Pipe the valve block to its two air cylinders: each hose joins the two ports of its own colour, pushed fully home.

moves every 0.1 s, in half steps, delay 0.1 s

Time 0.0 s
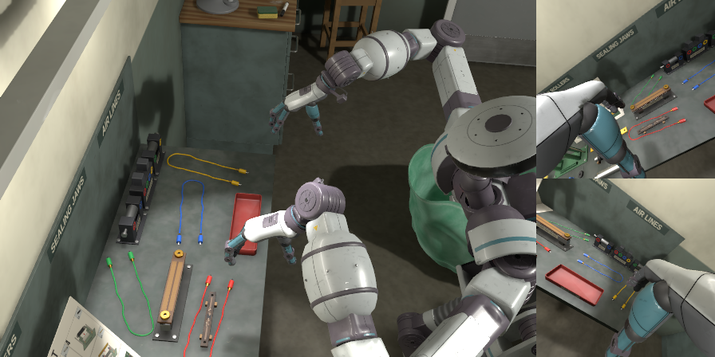C543 R540791621500600500400500506119t521486652i530630654m506630655e660746687 L514782482500600500600500494119t522514652i530370654m506370654e574768377

hold
R500494500 L500494500
R500482500e506474498 L500482500e493510509
R500468500501500502500e509448495 L502468499e490510514
R500456500e511432494 L502456499501500502500e492500518
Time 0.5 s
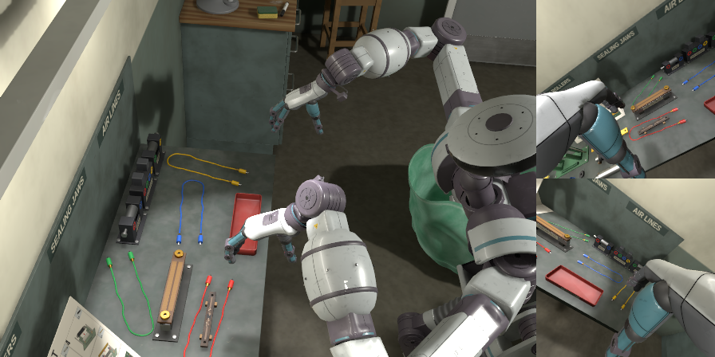C543 R540787621499600500400499506119t521486652i530630654m506630655e661741687 L514778482500600500600500494119t522514652i530370654m506370654e572769379

R502448499e510426492 L502446499e492488518
R502450499e510430492 L502450499e495482517
R503456501e509436495 L500458500498500501500e498478513
R501454502e511432494 L500454500e502470512
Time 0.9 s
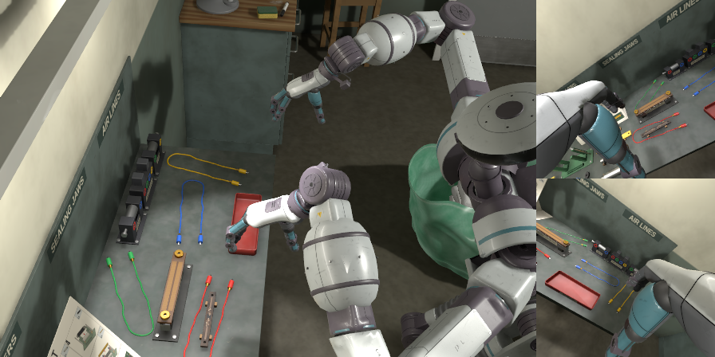C543 R540776621499600501400499506119t521486652i530630654m506630655e662726685 L514767482499600500600501494119t522514652i530370654m506370654e571766382

R500456500499500503500e510430492 L501456502e505466509
R502456499e510426492 L503454501e507466508
R502454499e509422490 L502454499501500502500e509464507
R500454500e507426489 L502456499e511466507
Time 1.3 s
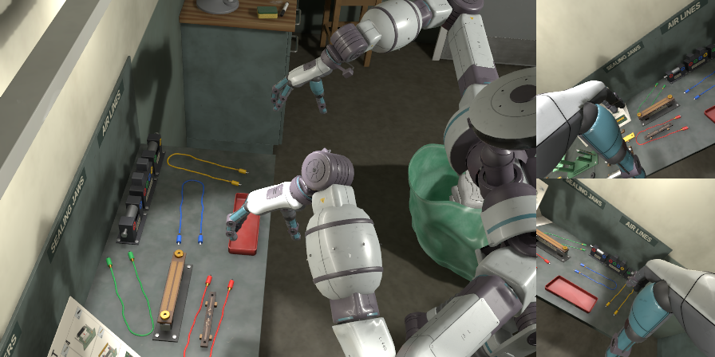C543 R540766621498600500400498506119t521486652i530630654m506630655e665709683 L514756482498600500600502494119t522514652i530370654m506370654e573758384

R502460499e507430489 L500462500e510470509
R500462500e507430489 L498462501e512468510
R501462502e506424487 L500462500e514468510
R501466502e505424485 L500466500e517472511
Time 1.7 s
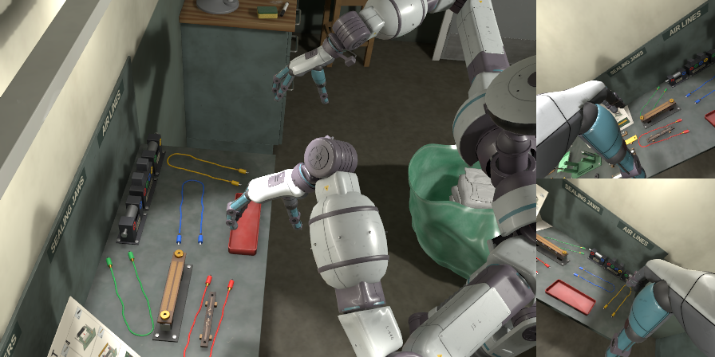C543 R540757621498600500400498506119t521486652i530630654m506630655e666693681 L514747482498600500600502494119t522514652i530370654m506370654e575751386

R500470500e502422482 L500472500499500498500e518476515
R497482499499500498500e497422480 L497484499e524482513
R496496499e491440482 L496500499499500498500e519500512
R496510501501500497500e490474491 L494514500499500498500e506516511
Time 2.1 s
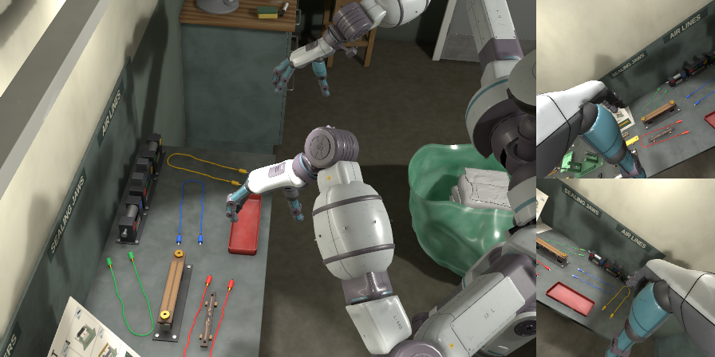C543 R540753621499600500400499506119t521486652i530630654m506630655e665677676 L514743482499600500600501494119t522514652i530370654m506370654e580747389

hold
L498498501500500500500
R500490500
hold
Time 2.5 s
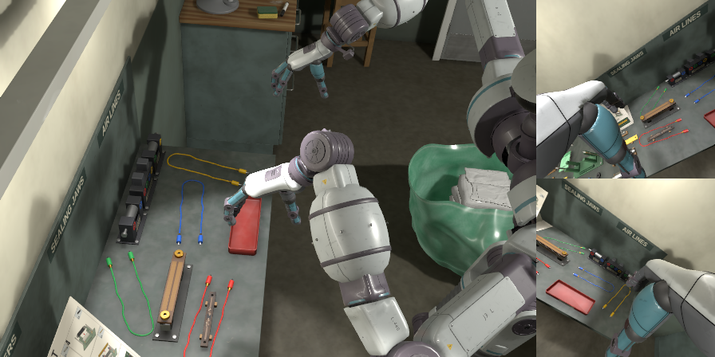C543 R539754621500600501400500506119t521486652i530630654m506630655e664677676 L513745482501600500600499494119t522514652i530370654m506370654e579749389

hold
R501496497496502499500
R501498496491504499500
R502498493489508500500e507502502
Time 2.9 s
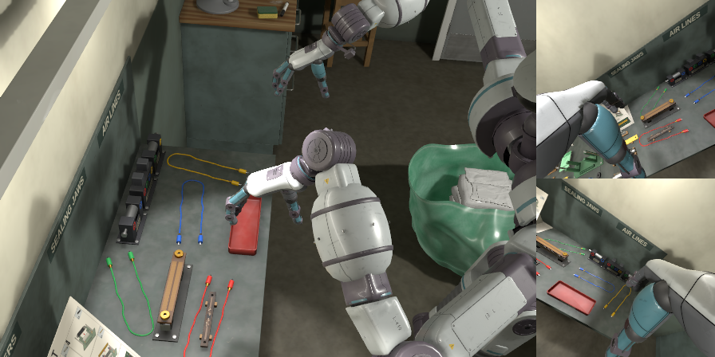C543 R540754620500600498400500507119t521486652i530630654m506630655e665677677 L514745482500600500600500494119t522514652i530370654m506370654e579749389

R504496488483512500500e509500501
R507492483476514498500e510508505
R507490478471516498500e513510506
R508492476467520497500e513510506
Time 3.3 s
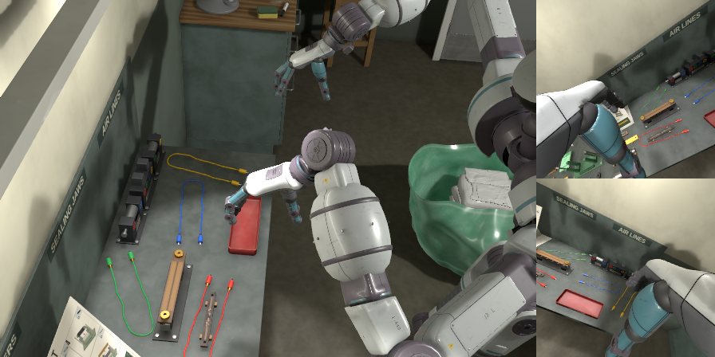C543 R541753616500598481402503517119t521486652i530630654m506630655e667679677 L514745482500600500600500494119t522514652i530370654m506370654e579749389

R508490474463524497500e518514508
R504482471456528495500e518516508
R506482468452530492500e516520509
R503474467448532491500e519522510
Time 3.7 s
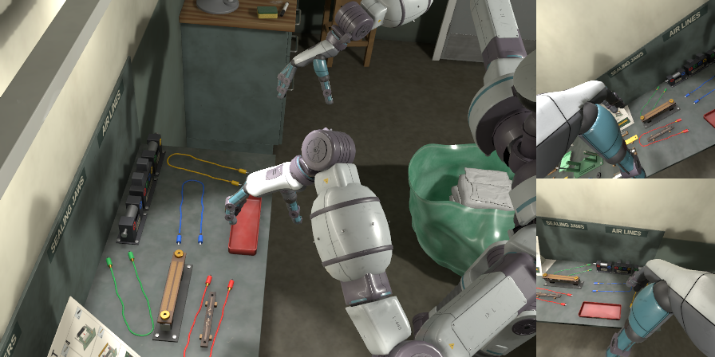C543 R542750608497588452407515534119t521486652i530630654m506630655e670682679 L514745482501600500600499494119t522514652i530370654m506370654e579749389

R503468467443534489500e521524511
R501462468438536486500e521526511
R498460471433538484500e521530511
R494454472427540482500e521532511
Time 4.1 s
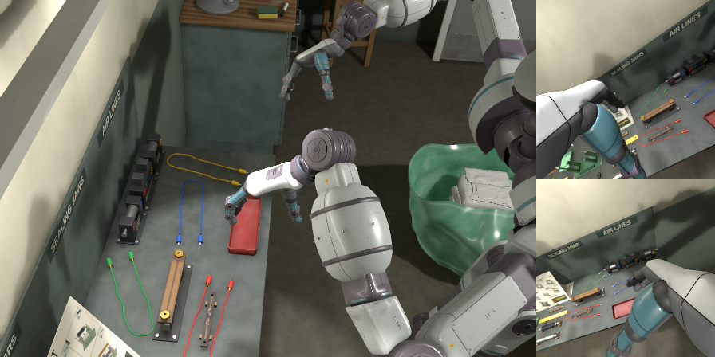C543 R542741600485558420421542545119t521486652i530630654m506630655e675687681 L514745482500600500600500494119t522514652i530370654m506370654e579749389

R489448476422542479500e520538514
R486442484415542477500e520544514
R482442492410542475500e516552515
R477446502407540472500e512560517
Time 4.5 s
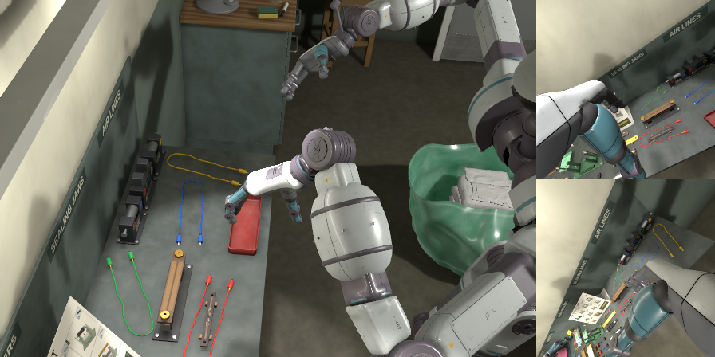C543 R538729596466513407440573533119t521486652i530630654m506630655e678693683 L514745482500600500600500494119t522514652i530370654m506370654e579749389

R473444514404538471500e512558515
R471458525401538468500
R467468533400538464500
R465478538398534460500
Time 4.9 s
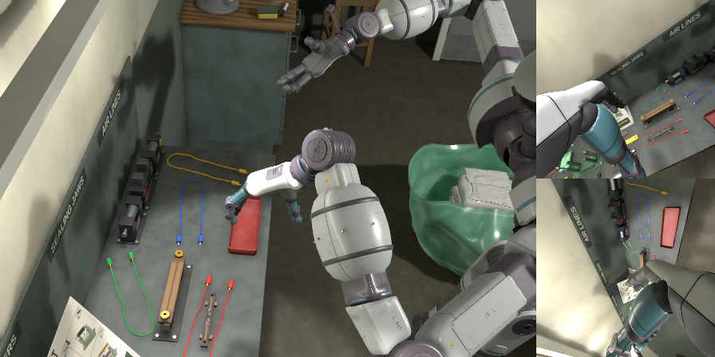C543 R530715602434458437464591477119t521486652i530630654m506630655e680708687 L514745482500600500600500494119t522514652i530370654m506370654e580749389

R466492542397532456500
R466510542398530454500
R467526538398528454500
R468542531399526451500
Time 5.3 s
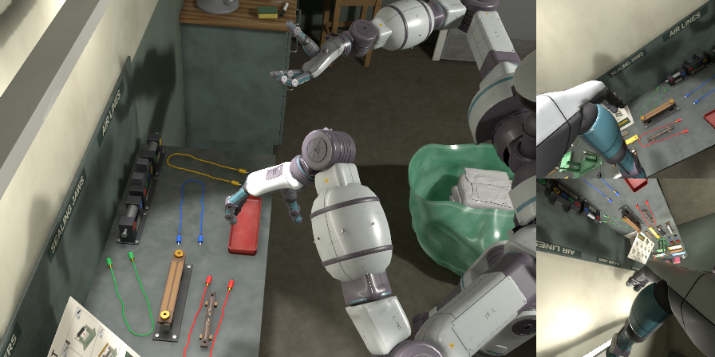C543 R522716614411456492478559422119t521486652i530630654m506630655e678721688 L514745482500600500600500494119t522514652i530370654m506370654e580749389

R473556520401524449500
R477568508404522445500
R483576493406520445500e467546497
R491584480409518443500
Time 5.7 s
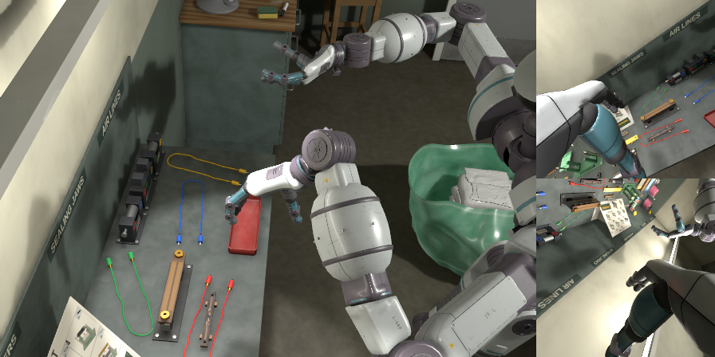C543 R517730618403493523476508403119t521486652i530630654m506630655e674730689 L514745482500600500600500494119t522514652i530370654m506370654e580749389

R495594468403520437500
R495596462410522439500e452546492
R490574467420524444500e452534492
R489562470428524447500e452530490
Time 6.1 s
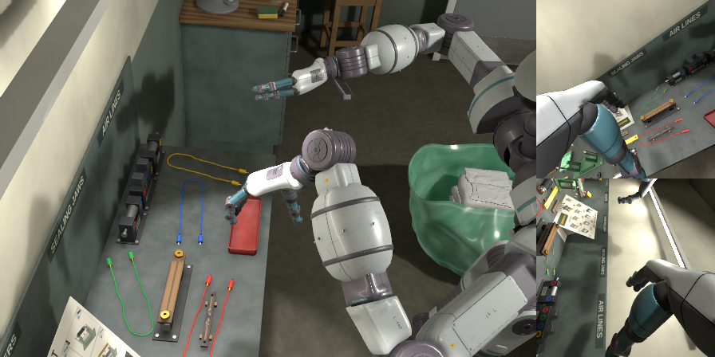C543 R516753611420555521450457425119t521486652i530630654m506630655e663741687 L514745482500600500600500494119t522514652i530370654m506370654e579749389

R490554467433524450500e451530488
R495550462438524452500e451526488
R499546456445524454500e451520488
R501540455450524456500e452518485
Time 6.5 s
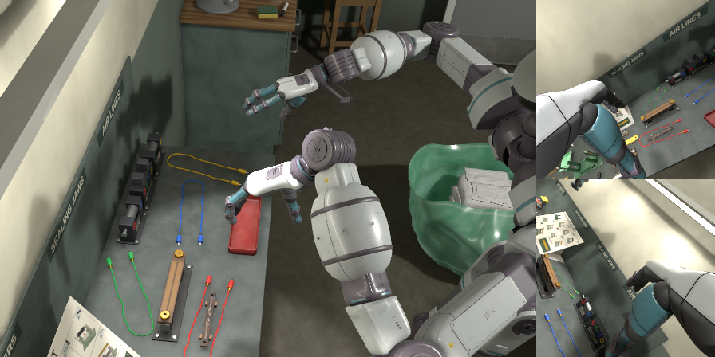C543 R516765602447585499423451459119t521486652i530630654m506630654e652746685 L514745482500600500600500494119t522514652i530370654m506370654e579749389

R503534454455522459500e457514486
R505530456460520459500e459512487
R508526457465518462500e459510487
R508520459471518466500e464506488
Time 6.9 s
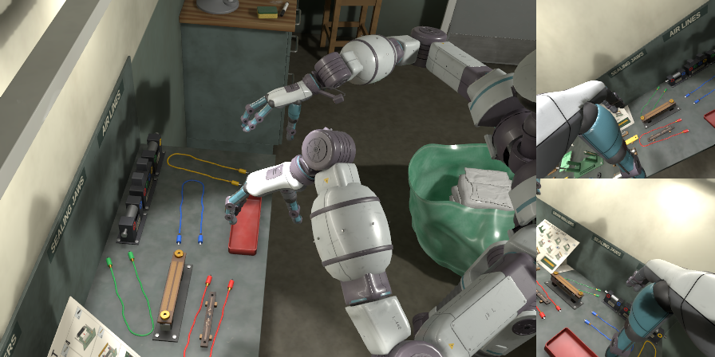C543 R517772592470593479407466484119t521486652i530630654m506630654e645749682 L514745482500600500600500494119t522514652i530370654m506370654e579749389

R509514461474516469500e466504487
R510512464479514471500e471502489
R510514469482512475500e473504489
R508508476486510479500e478502491
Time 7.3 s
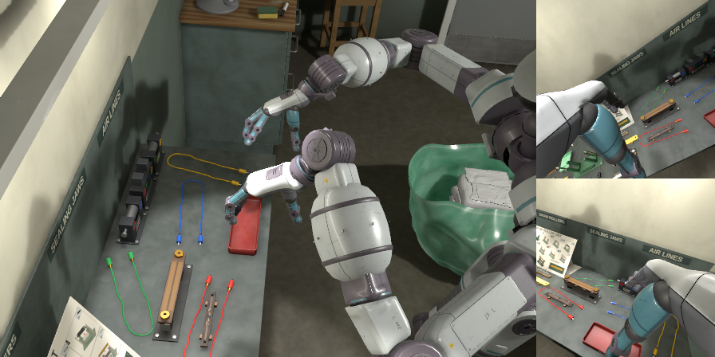C543 R520776583487592464401486500119t521486652i530630654m506630654e638750680 L514745482500600500600500494119t522514652i530370654m506370654e579749389

R508504480489508483500e480500492
R505506485493506486500e485500495
R502502489495506491500
R504502492496504495500 L500500500
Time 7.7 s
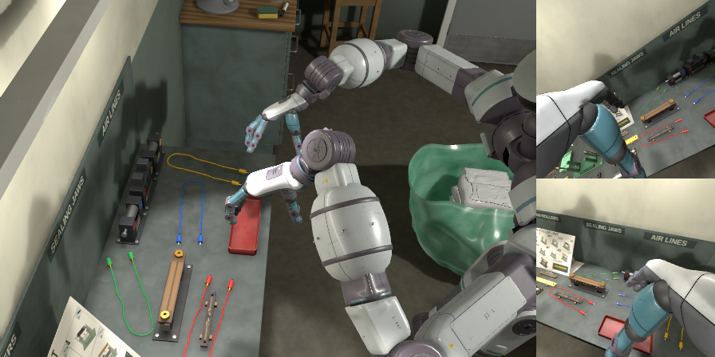C543 R521777579496590457400498506119t521486652i530630654m506630654e634750678 L514745482500600500600500494119t522514652i530370654m506370654e579749389

hold
hold
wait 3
B501499500
B502496499
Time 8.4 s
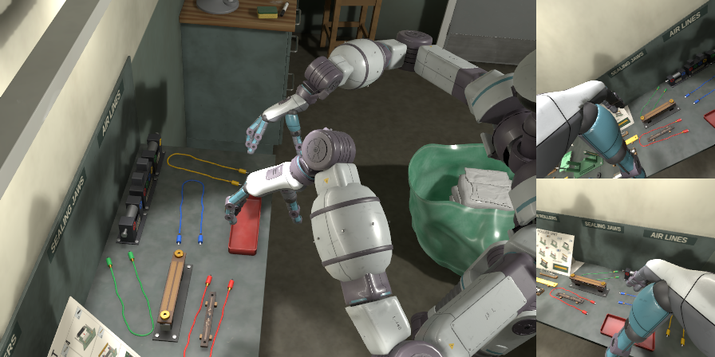C543 R522777578496590456400500508119t521486652i530630654m506630654e633750678 L514745482500600500600500494119t522514652i530370654m506370654e579749389

B504492499
B505489499
B507486499
B509483498
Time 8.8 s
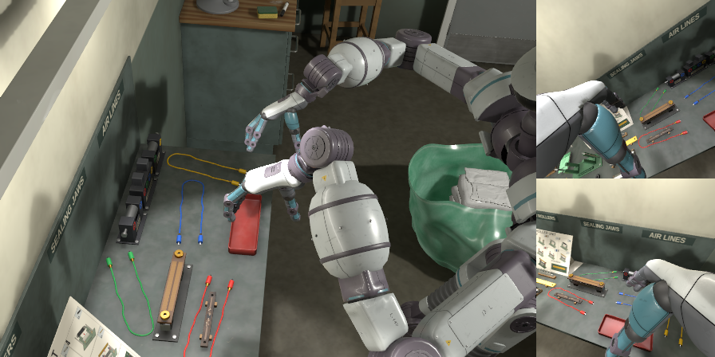C543 R521777581496590456400500508119t521486652i530630654m506630654e632750681 L512745485500600500600500494119t522514652i530370654m506370654e578749392

B510480497
R498500501 B511477497
B513474497
B514472497
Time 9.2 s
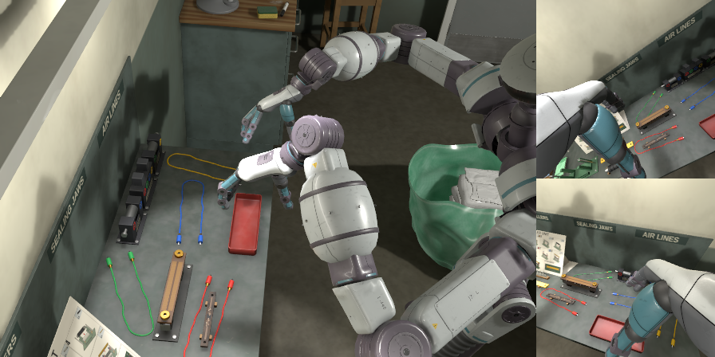C543 R517777592496590456400500509119t521486652i530630654m506630654e629750693 L508745496500600500600500493119t522514652i530370654m506370654e572749405

B515470496
B516468496
B517466496
B518464496
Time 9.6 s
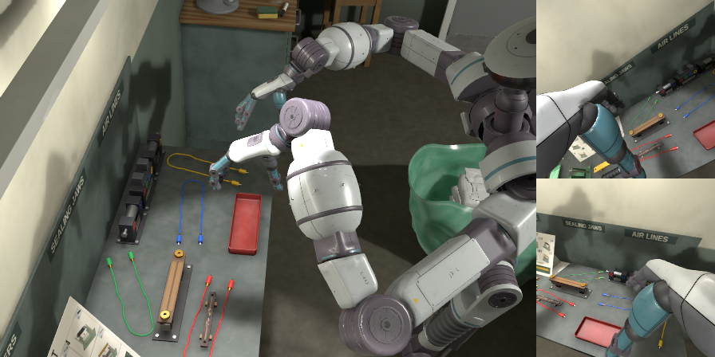C543 R512777608495590456400500510119t521486652i530630654m506630654e625750708 L502745512500600500600500492119t522514652i530370654m506370654e564749420

B518463495
B519462495
B519461495
B520461495
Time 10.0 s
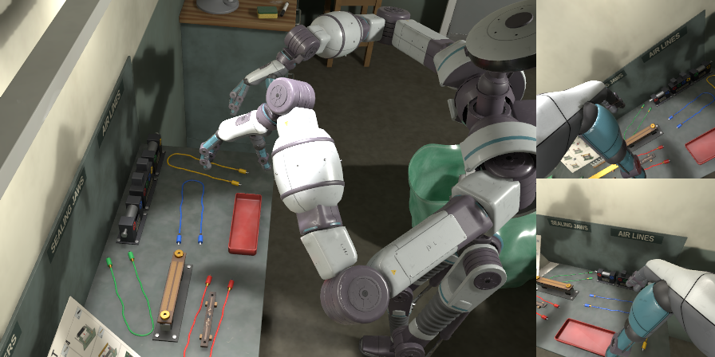C543 R506777627495590456401500511119t521486652i530630654m506630654e620750725 L494745531500600500600500490119t522514652i530370654m506370654e556749439

B520460495
B520460495
B520460495
B519461495
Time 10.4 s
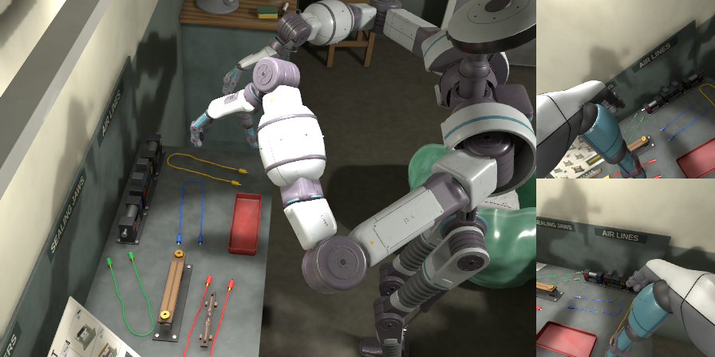C543 R500777647494590457401500513119t521486652i530630654m506630654e616750744 L487745552500600500599500489119t522514652i530370654m506370654e547749458

B519462495
B519463496
B518464496
B517466496
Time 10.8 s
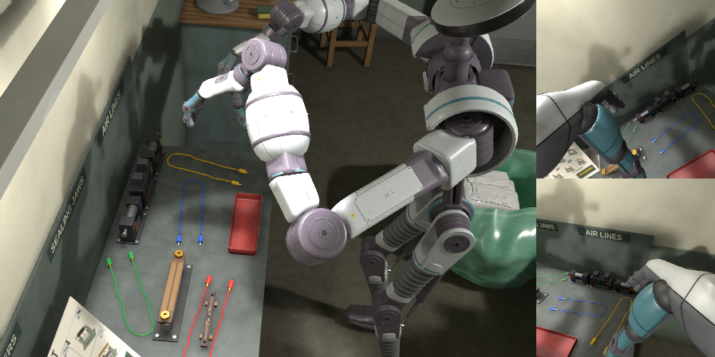C543 R495777667494590457401500514119t521486652i530630654m506630654e612750761 L480745571500600500599500488119t522514652i530370654m506370654e539749477

B516468496
B515470496
B514472496
B513474497
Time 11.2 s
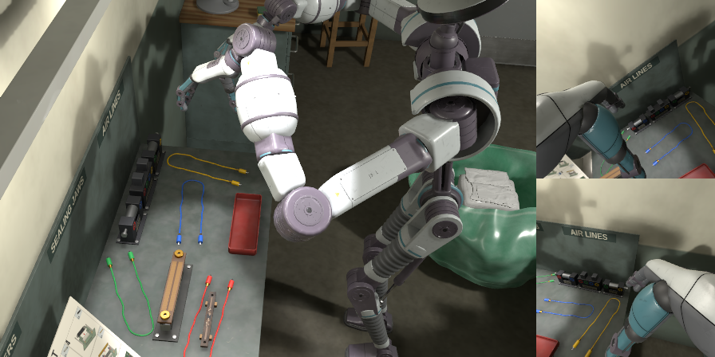C543 R490777683493590457401500515119t521486652i530630654m506630654e609750775 L475745588500600500599500486119t522514652i530370654m506370654e533749492

B512477497
B510480498
B508483498
B507486498
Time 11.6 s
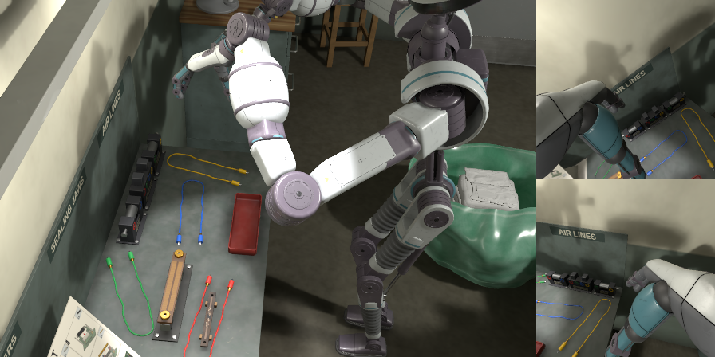C543 R487777695493590457401500516119t521486652i530630654m506630654e607750785 L471745599500600500599500486119t522514652i530370654m506370654e529749502

B506489498
B504492499
B502495500
hold
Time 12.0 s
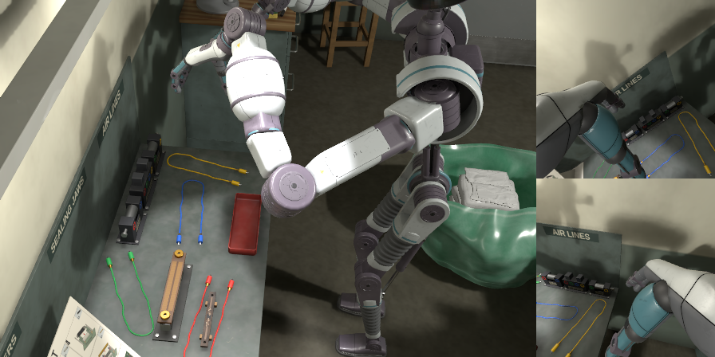C543 R486777700493590457401500516119t521486652i530630654m506630654e606750789 L469745605500600500599500485119t522514652i530370654m506370654e527749506

hold
hold
Ri499500500m500497500
Ri497500500m500476497
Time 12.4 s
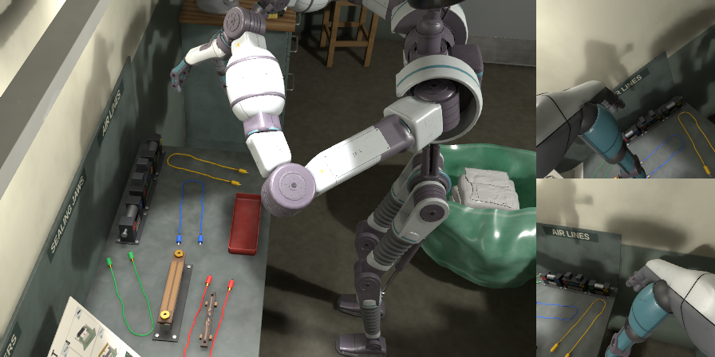C543 R486777699493590457401500516119t521486652i530630654m506630654e606750789 L470745604500600500599500485119t522514652i530370654m506370654e527749506

Ri494500500m501443479
Ri493500499m502433451
Rm502454446
Rm502482462
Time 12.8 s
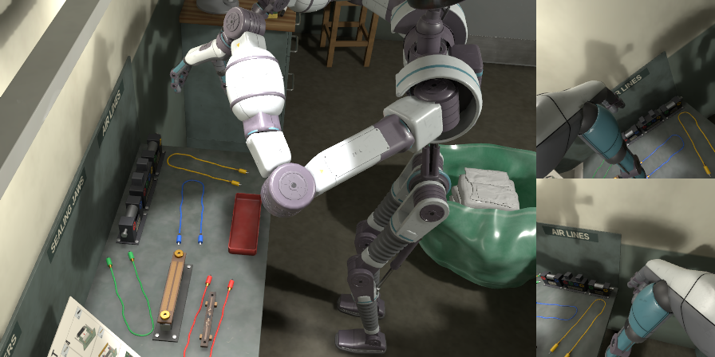C543 R486777700493590457401500516088t521486652i523627654m507563619e606750789 L469745605500600500599500485119t522514652i530370654m506370654e527749506

hold
Rm500499495
Rt500501500i500499500
R495508485t500504501i500496500
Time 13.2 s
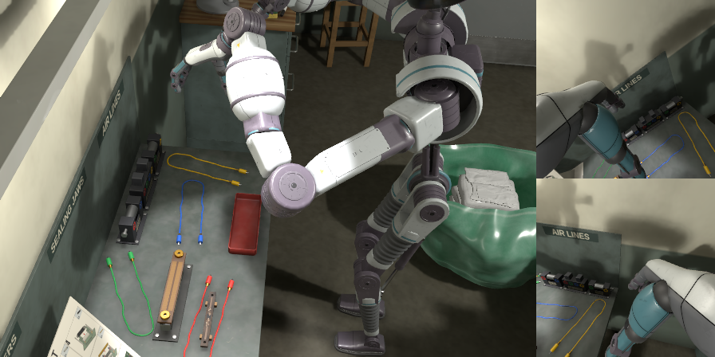C543 R486777700493590457401500516083t522486652i522625654m508554593e606750789 L470745604500600500599500485119t522514652i530370654m506370654e527749506

R491520463500498500500t500507501i500493500
R485532440t500509501i499494499
R478540421500498500500t500510501i500494499
R474548410500496500500t500510500i500493499
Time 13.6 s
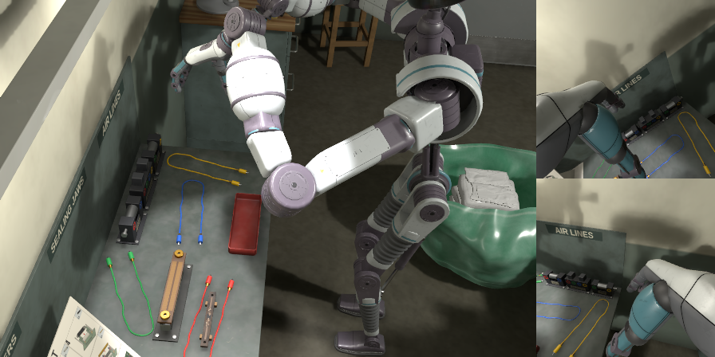C543 R484782690493590457401500515069t522495653i522615655m508554593e597756784 L470745605500600500599500485119t522514652i530370654m506370654e527749506

R474550405500496500500t500511500i500491500e430544453
R474550405500496500500t500511500i500490496e431542450
R474548405501496502500t500509498i501490490e432542446
R474550405t500510492i502490485e434546441
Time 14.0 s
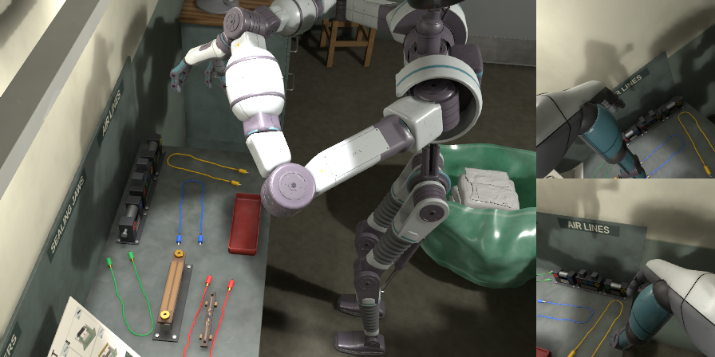C543 R478791673495590456401500512052t522507653i522605654m508554593e585763777 L469745604500600500599500485119t522514652i530370654m506370654e527749506

R474548403501498502500t501510486i502491485e439546437
R474548403500496500500t502510482i502491490e442544434
R476550404500496500500t502507487i502491496e446542432
R476552404500496500500t501507493i501490499e448542432
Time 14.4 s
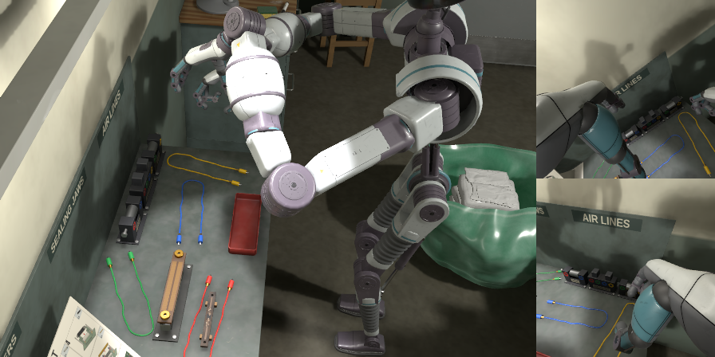C543 R472803649496590456400500509029t524522637i525590635m508554593e568775760 L470745604500600500599500485119t522514652i530370654m506370654e527749506

R474550405t500509498i501495500e451540428
R472550406499498503500t500509500i501496500e454538425
R474550405499496503500t500507500i500498500e459534423
R474550405501496502500t500501500e461534421
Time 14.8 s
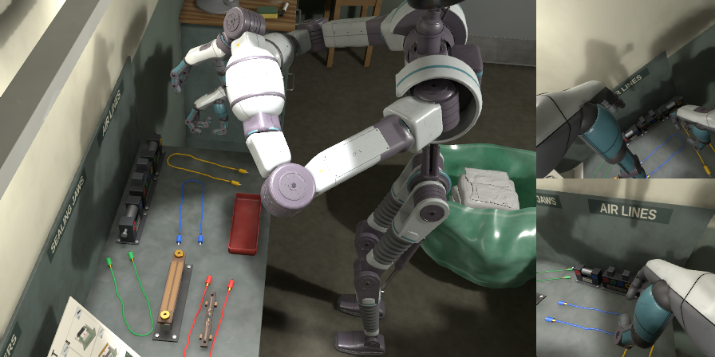C543 R466813632497590456400500507017t524531633i526583635m508554593e560781748 L469745605500600500599500485119t522514652i530370654m506370654e527749506

R474548405501496502500t500501500e462530418
R474550405t500502500e466530417
R474550405500498500500t500502499i500496499m500500499e469528413
R474550405498496501500t500499500i500499500m501500500e473526412
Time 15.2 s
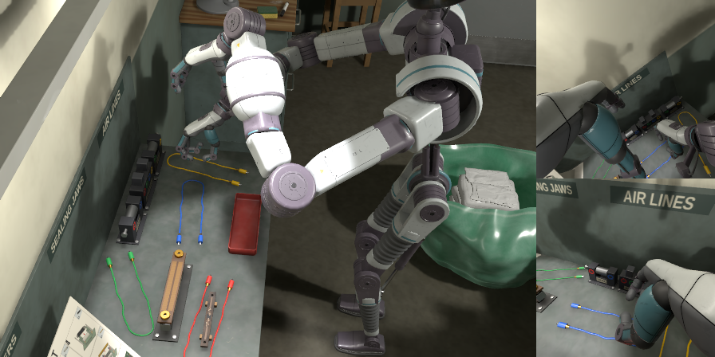C543 R460825608499590456400501504012t524535633i526581635m508554593e549789725 L470745604500600500599500485119t522514652i530370654m506370654e527749506

R474550405499496503500t500501500i500499500e474522411
R474550405i500501500m500500501e477520408
R474548405501498502500i500501500e481518405
R474552411501496502500e484516408
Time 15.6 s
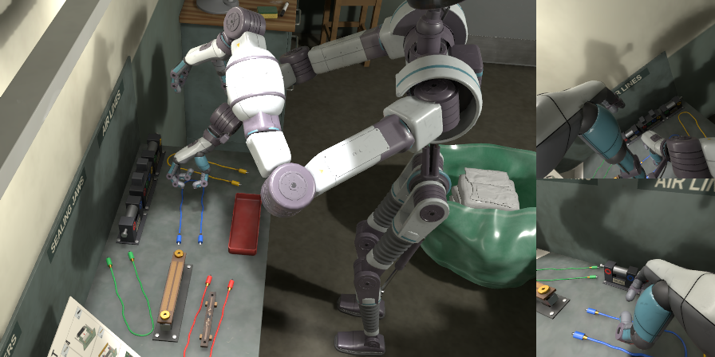C543 R454836588500590456400501501011t524536633i526580635m509554593e544793705 L470745605500600500599500485119t522514652i530370654m506370654e527749506

R477556419e490514414
R482560438498498501500
R490562461499498503500
R498560482499498503500
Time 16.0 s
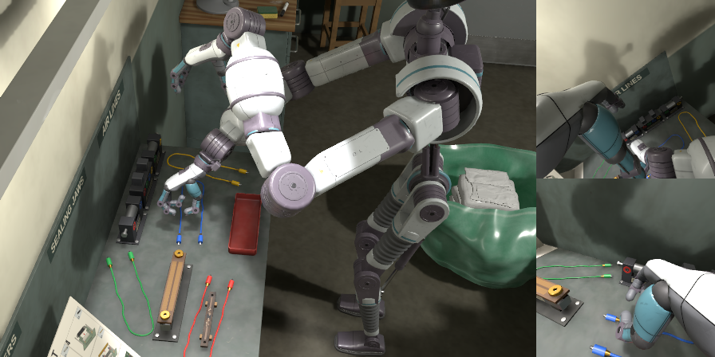C543 R449848572502590456400501498011t524536633i526580635m508554593e542796690 L469745604500600500599500485119t522514652i530370654m506370654e527749506

R499548492
R497526497
R500512500500500500500
R501504502
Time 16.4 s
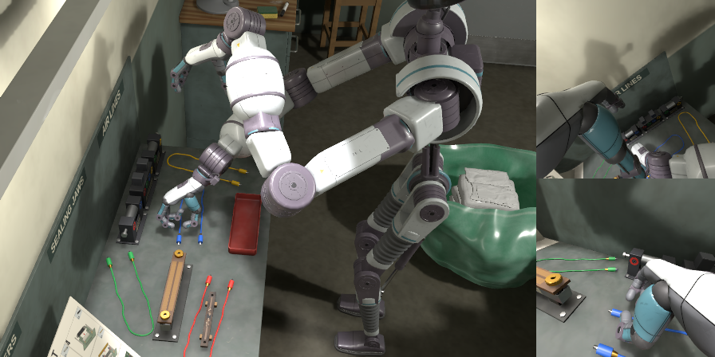C543 R449856570501590456400500497011t524536633i526580635m508554593e544799687 L470745605500600500599500485119t522514652i530370654m506370654e527749506

hold
hold
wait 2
R499500503
hold
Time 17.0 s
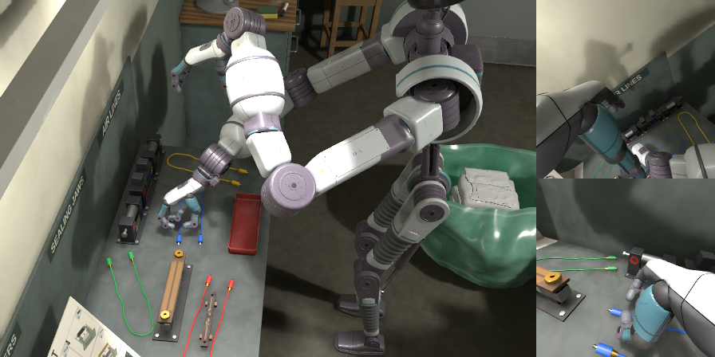C543 R449857570501590456400500497011t524536633i526580635m508554593e544799687 L470745604500600500599500485119t522514652i530370654m506370654e527749506

hold
hold
R498516488500498500500e498498488
R497532480e499502475
R497538480e502508471
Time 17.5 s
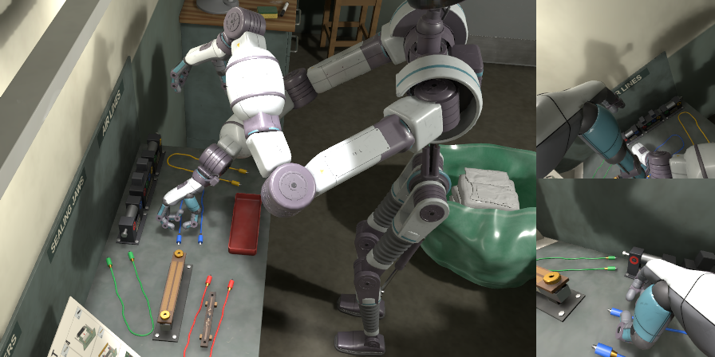C543 R449859569502590456400500496011t524536633i526580635m508554593e544799685 L470745605500600500599500485119t522514652i530370654m506370654e527749506

R499534485e505510479
R500526494
R499520498
R500516500
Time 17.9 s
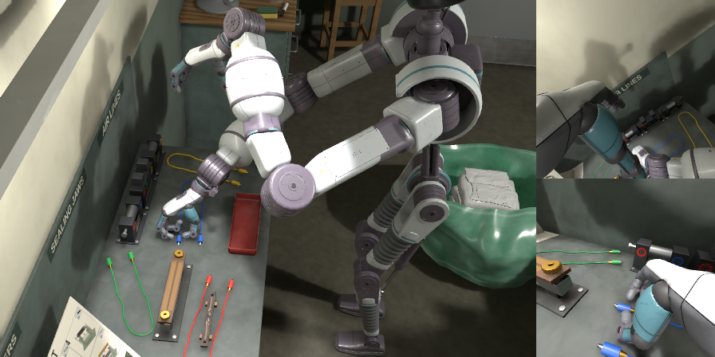C543 R448865566502590456400500496011t524536633i526580635m508554593e545800681 L469745604500600500599500485119t522514652i530370654m506370654e527749506

R501516502
R500516500
hold
Rt498499502
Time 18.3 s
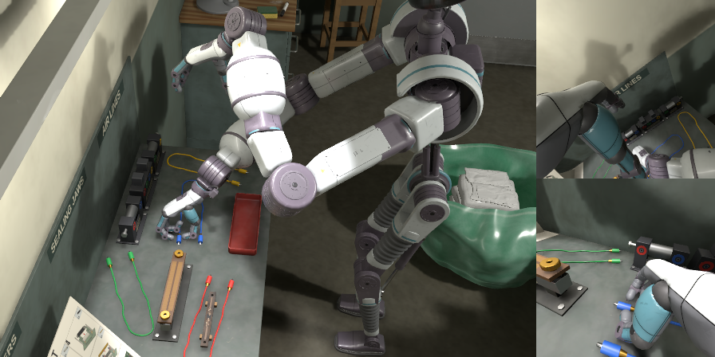C543 R449866567502590456400500496010t525537632i526580634m508554593e545801681 L470745605500600500599500485119t522514652i530370654m506370654e527749506

Ri499500501
Rt499503500i500497499m500500499
R500510500t500513496i502488495m500500496
R500504500t502523490i504479489
